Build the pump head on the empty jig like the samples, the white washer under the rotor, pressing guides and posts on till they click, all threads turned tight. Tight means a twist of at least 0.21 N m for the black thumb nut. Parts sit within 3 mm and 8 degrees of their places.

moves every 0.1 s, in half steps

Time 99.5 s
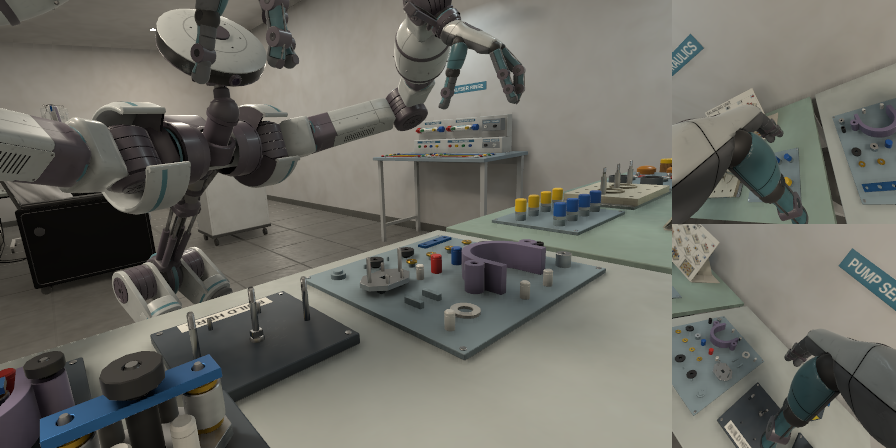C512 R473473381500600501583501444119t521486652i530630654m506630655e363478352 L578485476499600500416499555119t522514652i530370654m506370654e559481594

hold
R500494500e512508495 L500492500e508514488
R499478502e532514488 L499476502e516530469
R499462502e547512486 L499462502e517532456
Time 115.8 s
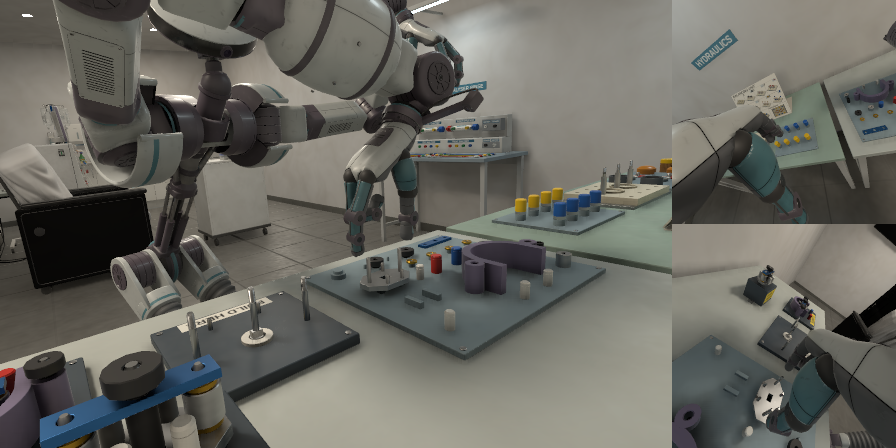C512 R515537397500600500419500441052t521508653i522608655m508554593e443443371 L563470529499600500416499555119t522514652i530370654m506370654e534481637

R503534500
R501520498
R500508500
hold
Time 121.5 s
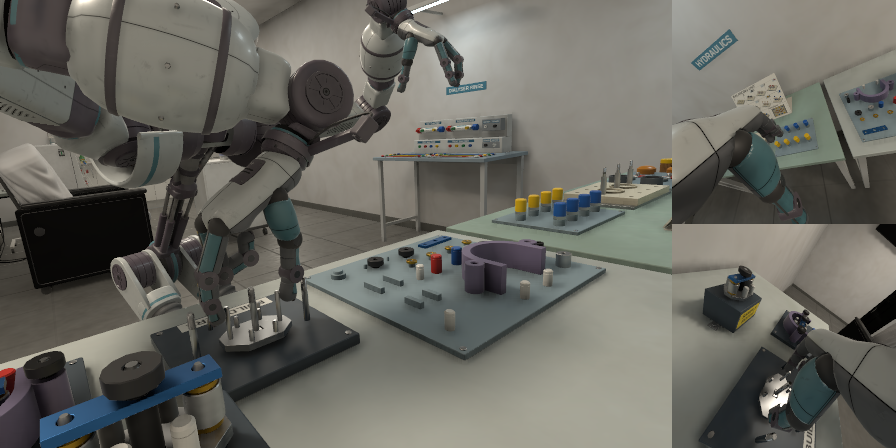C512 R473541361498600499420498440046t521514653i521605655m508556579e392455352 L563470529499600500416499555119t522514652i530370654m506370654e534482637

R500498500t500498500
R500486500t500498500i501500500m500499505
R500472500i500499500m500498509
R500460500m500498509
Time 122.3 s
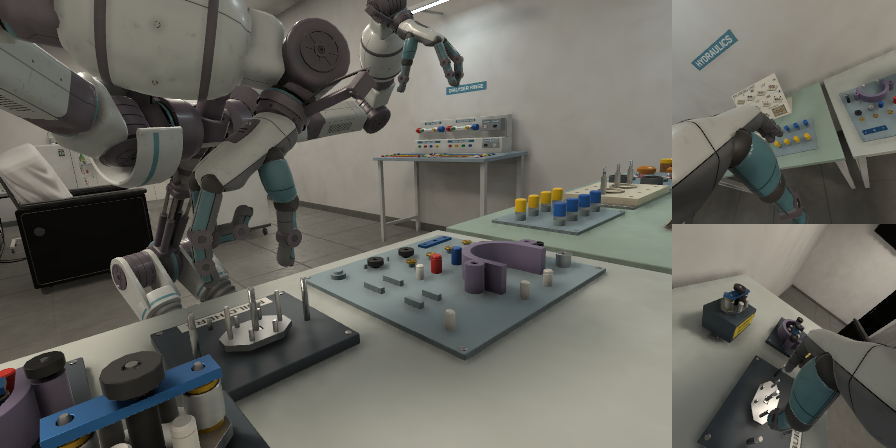C512 R473530361498600499420498440047t521512653i521605655m508554592e390451353 L563470529499600500416499555119t522514652i530370654m506370654e534481637

R500498500
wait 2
R500500500
Rt500497501i500503501
Rt500489501i500512501
Rt500481500i500520499
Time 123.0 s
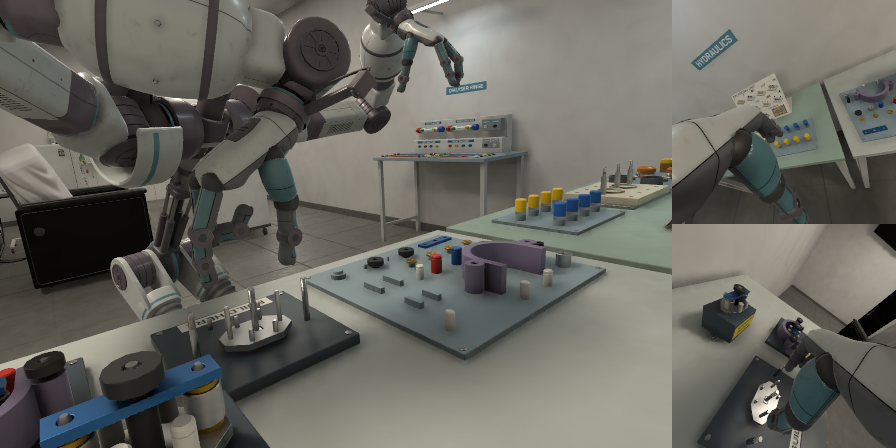C512 R473530361498600499420498440053t521508654i521609656m508554592e390451354 L563470529499600500416499555119t522514652i530370654m506370654e534482637

Rt501479498i501520497
Rt501485498
hold
hold
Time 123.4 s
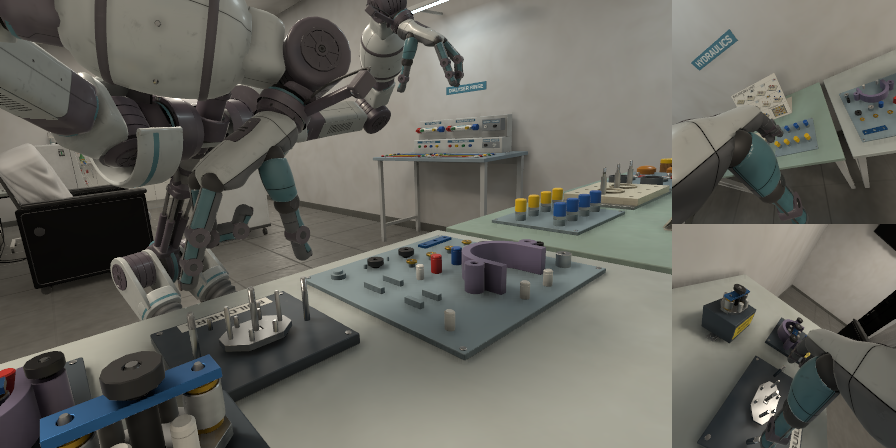C512 R473530361498600499420498440085t522487652i522629653m508554592e390451354 L563470529499600500416499555119t522514652i530370654m506370654e534482637

hold
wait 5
R517502517500494500500t500503501i500490502
R535504533500488500500t500506501i500486502
R549506548500482500500t499509501i499485501
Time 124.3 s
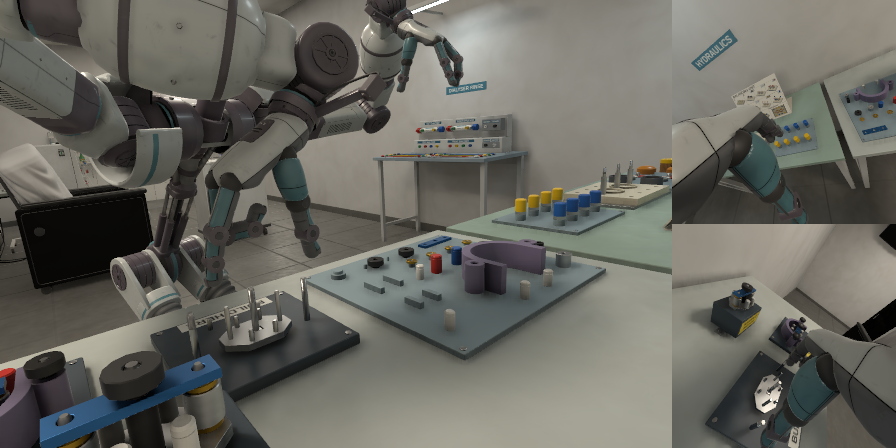C512 R478531366498600499423498436075t522491653i522618655m508554592e394450354 L563470529499600500416499555119t522514652i530370654m506370654e534482637

R558508556500478500500t499511500i499488500e565484511
R559510560500476500500t500511500i500489500e573482516
R559508560498476499500t500511500i500489496e572484518
R561506558498476499500t500511500i501489490e569488518
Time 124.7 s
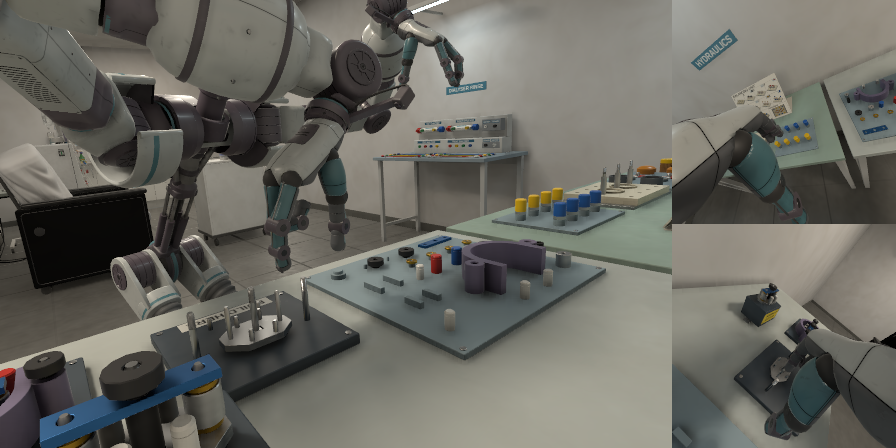C512 R491532379498600498436497423053t522504653i521602653m508554592e410447357 L563470529499600501416499555119t522514652i530370654m506370654e534481637

R559506557500476500500t500510499i502490485e569490521
R559508557500476500500t501510494i503491485e568492522
R559508557498476499500t502511485i503491490e567492524
R558508559498476499500t502511481i502491495e565494525
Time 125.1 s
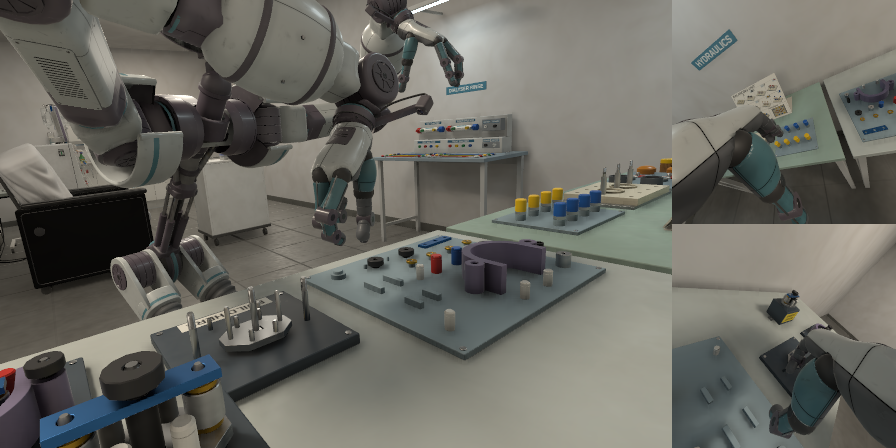C512 R502534390498600497449496414035t523517648i525591636m508554592e425444362 L563470529499600501416499555119t522514652i530370654m506370654e534481637

R558508559500476500500t501509486i501491499e564496527
R559508557500476500500t500508493i501490500e563498528
R561506558500476500500t500509498i500495500e560494531
R559508557501476498500t500508499i500496500
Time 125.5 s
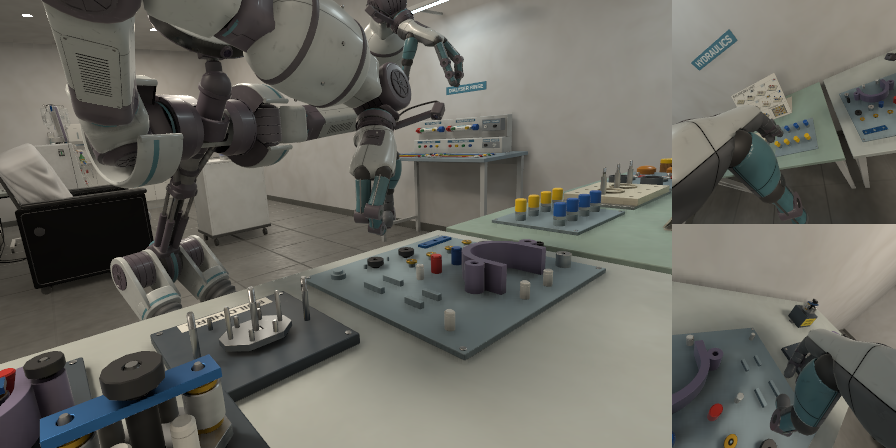C512 R517536404498600496468496405017t524530633i526580635m508554592e440444369 L563470529499600501416499555119t522514652i530370654m506370654e534481637

R558508559500476497500t500506500i500498500
R558508559498476499500t500507500
R559508557500476500500t501500499i501496499
R559512557500476500500t501510495i502487494m500500497e554498539
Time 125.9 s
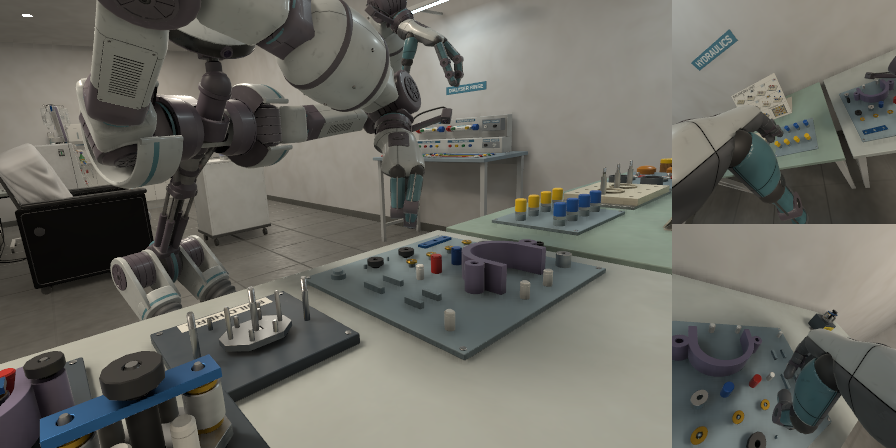C512 R530538417499600495486495401010t524535633i527577635m508554592e453445377 L563470529499600501416499555119t522514652i530370654m506370654e534482636

R556518554498476499500t500499500i500501500m500500501
R546534545498482499500t500502501m500500501
R532548530501488498500i499507503
R517546514501494498500
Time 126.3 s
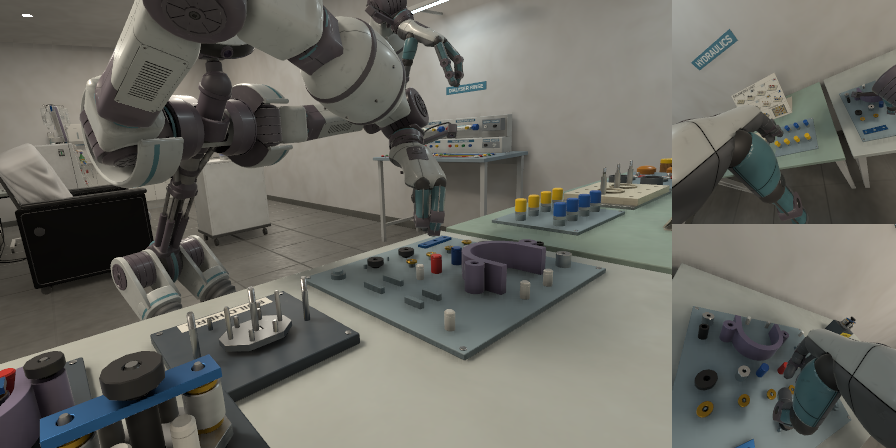C512 R539546426499600495498495400007t524538633i526578635m508554593e463448384 L563470529499600500416499555119t522514652i530370654m506370654e534482637

R505536504
R500522500
R500510500
R500504500
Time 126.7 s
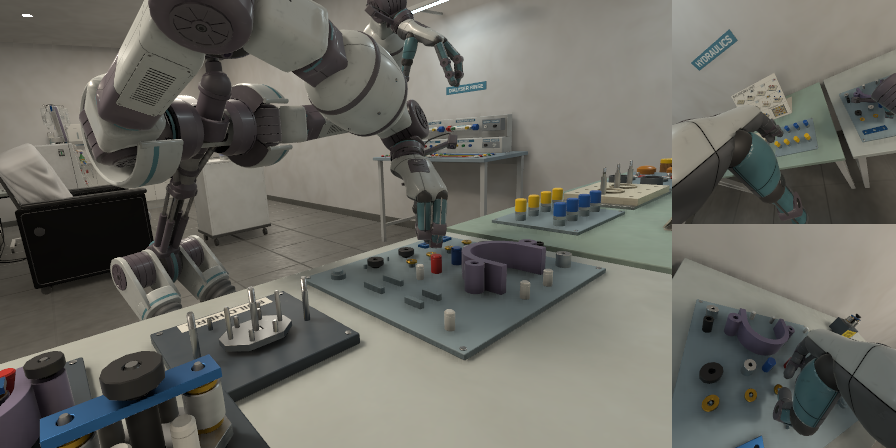C512 R539550426500600495498495400007t524538633i527578635m508554593e465451384 L563470529499600500416499555119t522514652i530370654m506370654e534482637

hold
hold
R500500500
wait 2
R500512500
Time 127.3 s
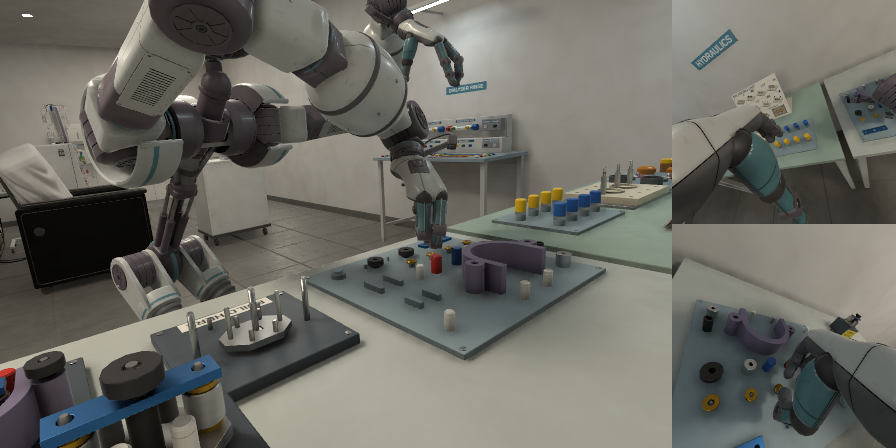C512 R539550426500600495498495400007t524538633i527578635m508554593e465451384 L563470529499600500416499555119t522514652i530370654m506370654e534482637

R502522501
R502520501
R502512501
R500506500
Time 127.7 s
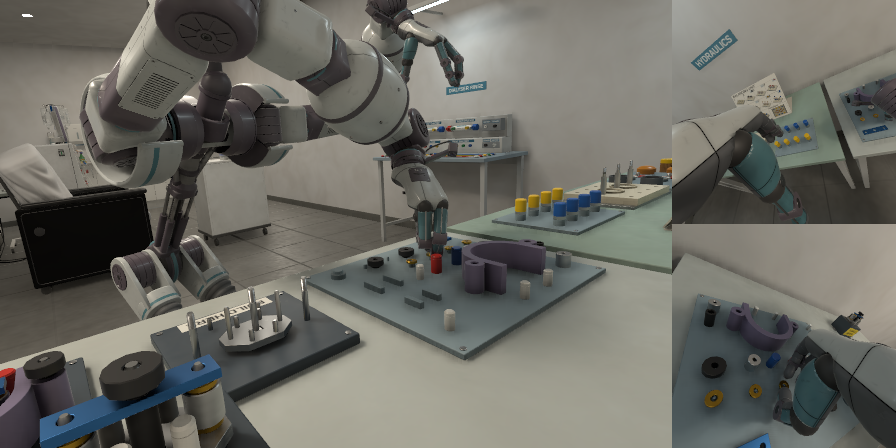C512 R539554426500600495498495400007t524538633i527578635m508554593e467453385 L563470529499600500416499555119t522514652i530370654m506370654e534482637

hold
hold
Rt500505500i500497500
Rt500507500i500496500
Ri500496500
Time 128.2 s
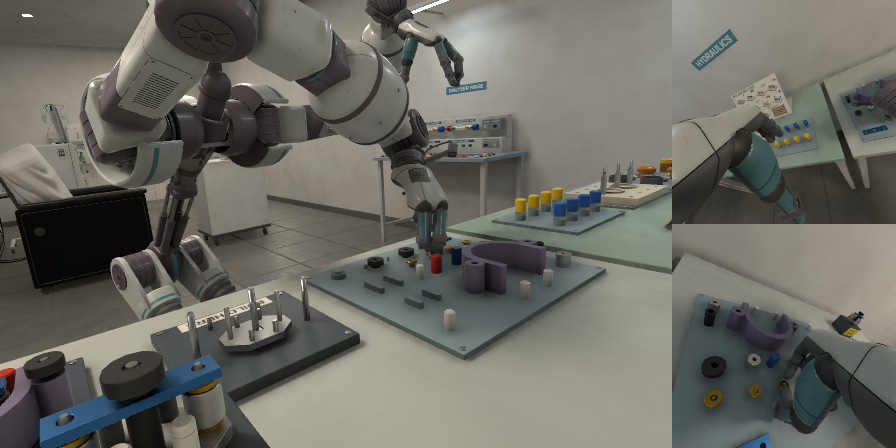C512 R539554426500600495498495400003t524542633i527576635m508554593e467454384 L563470529499600500416499555119t522514652i530370654m506370654e534482637

Ri501496500
Rt500499499i500499500
Rt500501498i500498499m500500498
R500496500t500502498i500498499m500499496
